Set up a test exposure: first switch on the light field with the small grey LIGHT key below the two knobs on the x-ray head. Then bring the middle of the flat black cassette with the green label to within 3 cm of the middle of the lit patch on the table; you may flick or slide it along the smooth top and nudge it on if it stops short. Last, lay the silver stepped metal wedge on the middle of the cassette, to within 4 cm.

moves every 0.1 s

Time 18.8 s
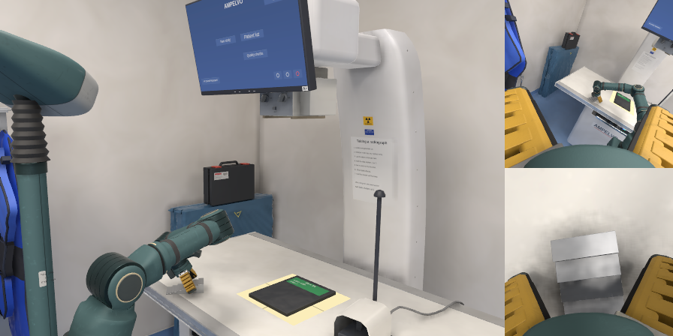C508 R441668624551586506512500401087e468594563 L268527475549507587585476453087e319527394

R500500500500500500460
hold
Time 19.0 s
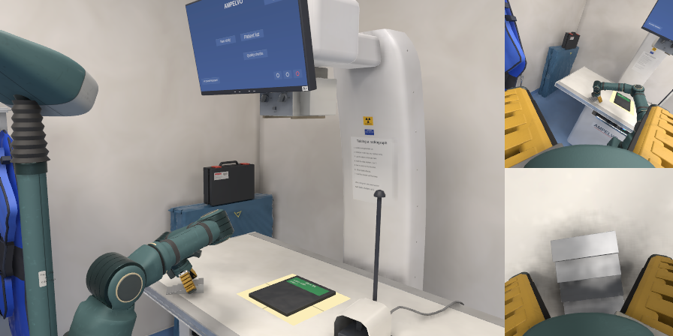C508 R441669624551586506512500401081e468594563 L268527475549507587585476453087e319527394

R500500500500500500460
R500500500500500500460
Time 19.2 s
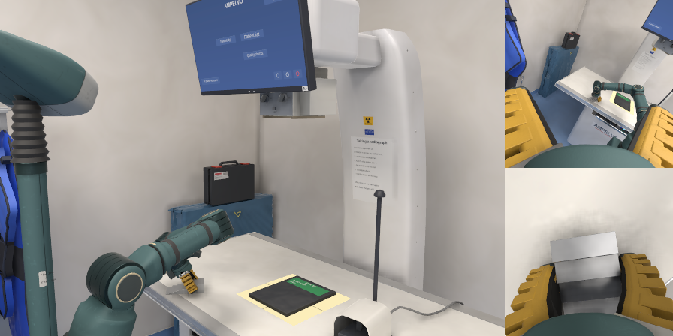C508 R441669624551586506512500401057e468594563 L268527475549507587585476453087e319527394

R500498500500500500490
R500490500500500500490
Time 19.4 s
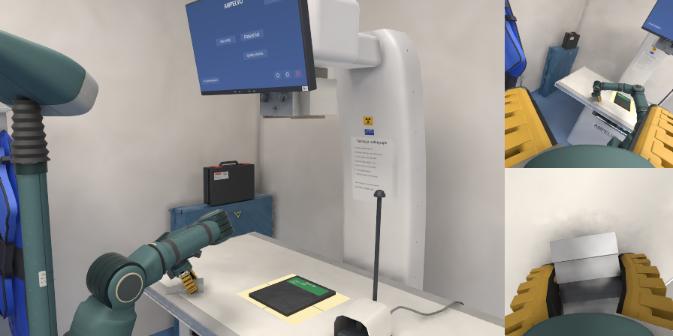C508 R441669624551586506512500401057e468594563 L268527475549507587585476453087e319527394

R501482500500500500490
R504475499
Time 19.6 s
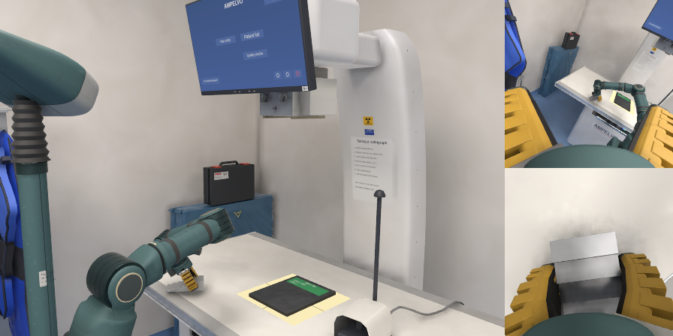C508 R441665624551586506512500401057e468592562 L268527475549507587585476453087e319527394

R507472498
R508474499
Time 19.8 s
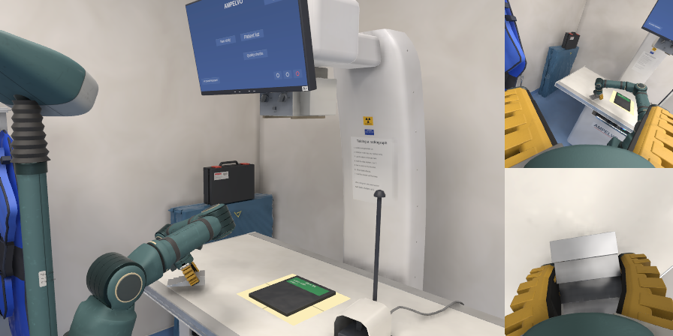C508 R443659624551586506512500401057e470588561 L268527475549507587585476453087e319527394

R506482499
R504490500
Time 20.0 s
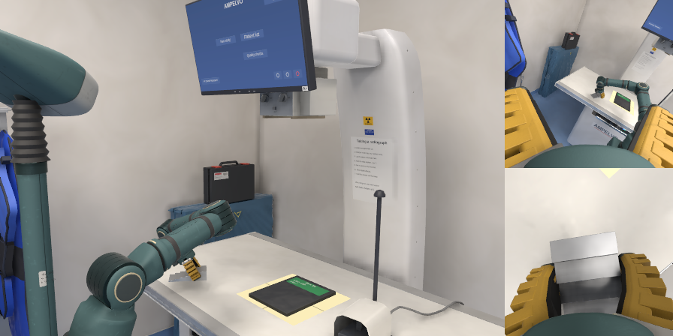C508 R444655624550586506512500401057e470585559 L268527475549507587585476453087e319527394

hold
hold
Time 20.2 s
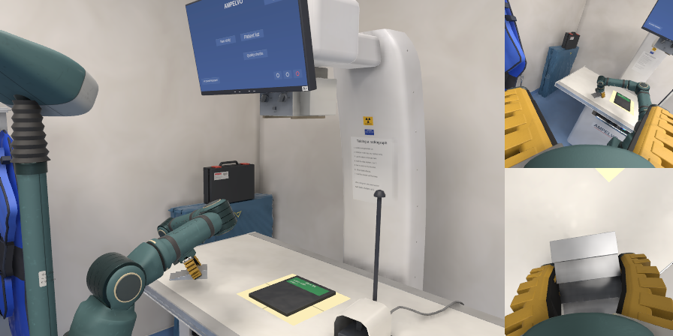C508 R445655624551586506512500401057e471585559 L268527475549507587585476453087e319527394

hold
hold
hold
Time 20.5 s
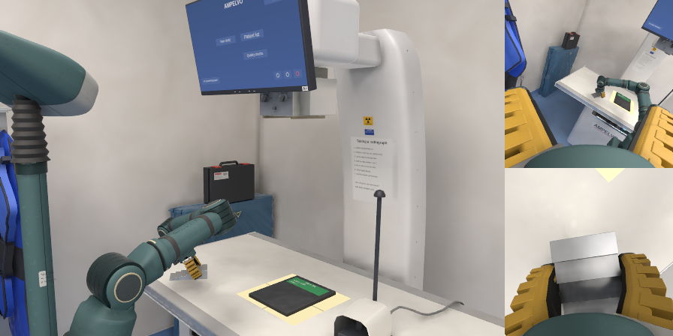C508 R445655624551586506512500401057e471585559 L268527475549507587585476453087e319527394

R511497499500498501500
R525495498500495501500
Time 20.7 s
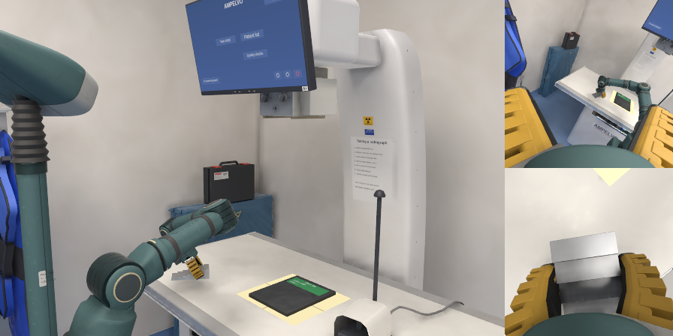C508 R448654624550586507514500401057e472584558 L268527475549507587585476453087e319527394

R538494497500493500500
R545493496500492500500
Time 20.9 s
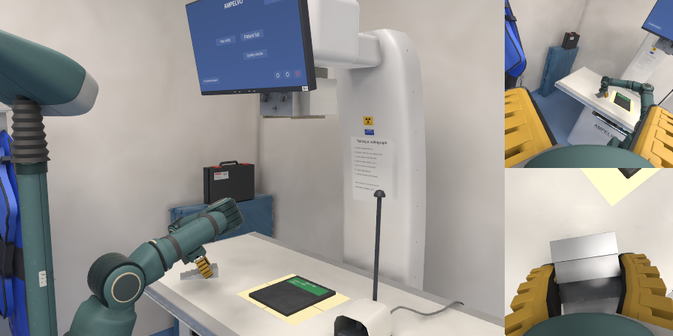C508 R457653623550586510520500402057e476583554 L268527475549507587585476453087e319527394

R549493496500492500500e520487473
R551494496500491500500e518488473
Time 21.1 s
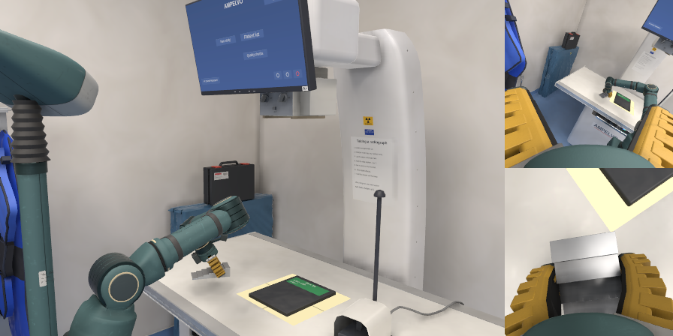C508 R468652622549586513526500403057e480580548 L268527475549507587585476453087e319527394

R551495496500491500500e517491473
R552496496500491500500e517494473
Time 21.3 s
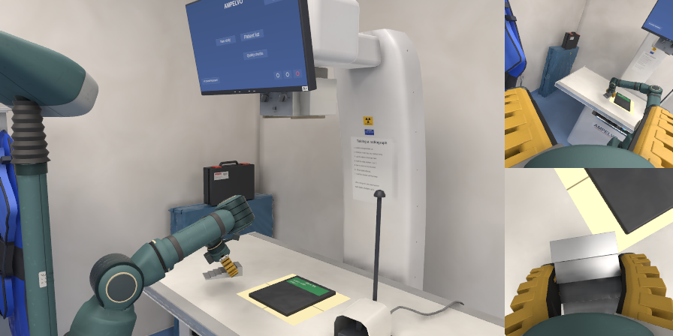C508 R479652621548586516533499405057e484578542 L268527475549507587585476453087e319527394

R551497496501491500500e516497475
R550498496501491500500e515501477
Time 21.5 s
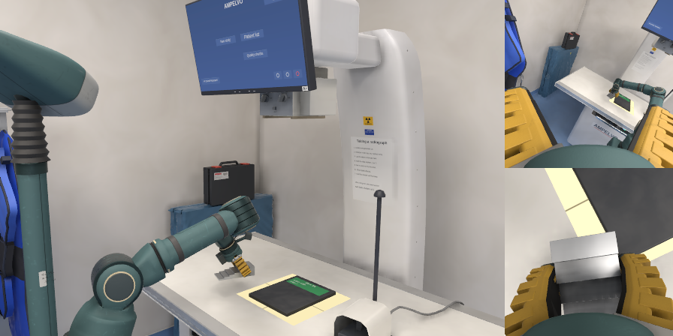C508 R490651621547586520539500408057e487577537 L268527475549507587585476453087e319527394

R551499496500491500500e513502478
R551500496500491500500e512505481
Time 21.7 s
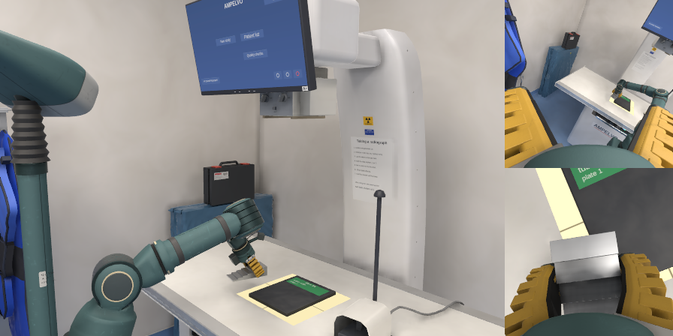C508 R502651620545586523545500411057e490578532 L268527475549507587585476453087e319527394

R550501496500491500500e511506482
R551501496501491500500
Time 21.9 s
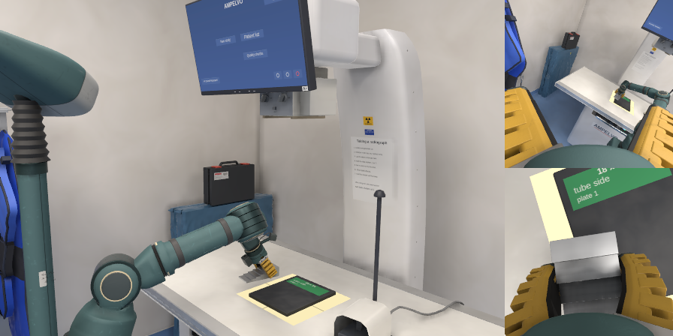C508 R513652619543586526551500414057e493580528 L268527475549507587585476453087e319527394

R552502495500491500500
R549504496500491500500
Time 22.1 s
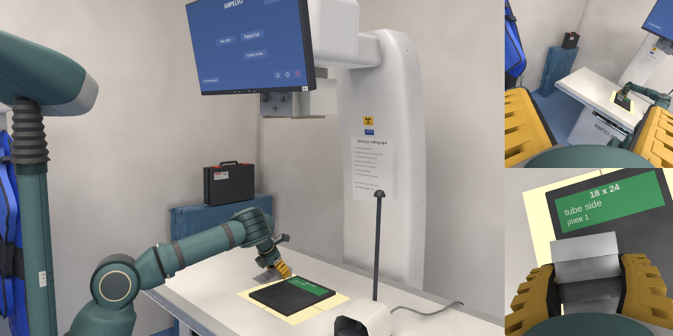C508 R525653618541587529557500418057e495583525 L268527475549507587585476453087e319527394

R547507497500491500500
R542510497501492500500
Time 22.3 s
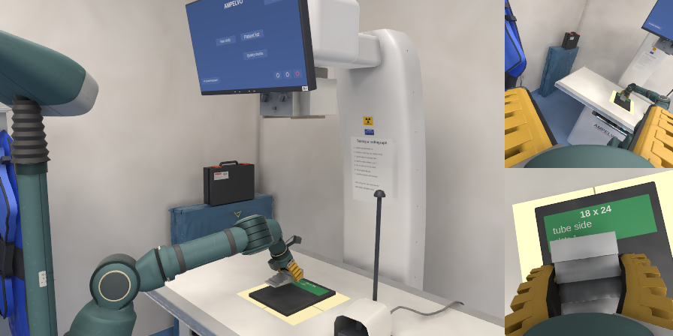C508 R535655618539587531563500422057e497588524 L268527475549507587585476453087e319527394

R527518498501495500500
R512524499
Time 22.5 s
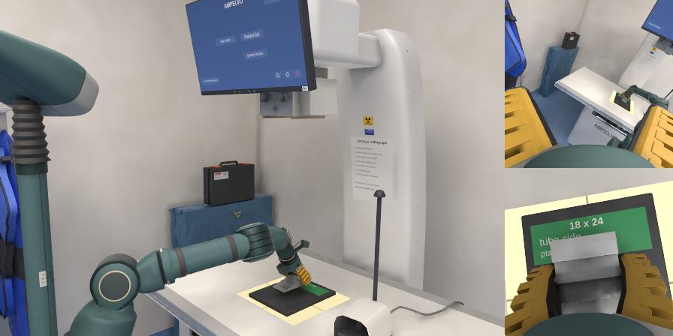C508 R540660617538586533565501424057e498593523 L268527475549507587585476453087e319527394

R502522500500499499500
R499515500
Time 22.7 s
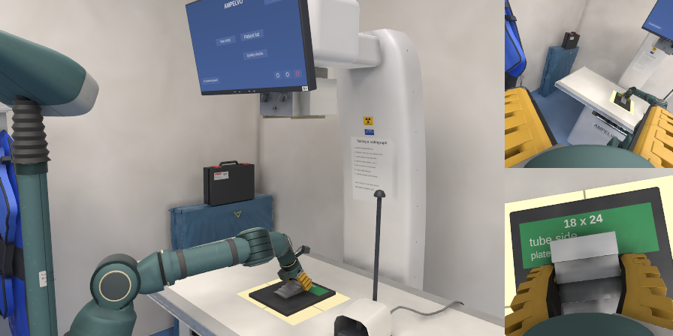C508 R541664617539586533565500424057e499596524 L268527475549507587585476453087e319527394

R498507500
hold
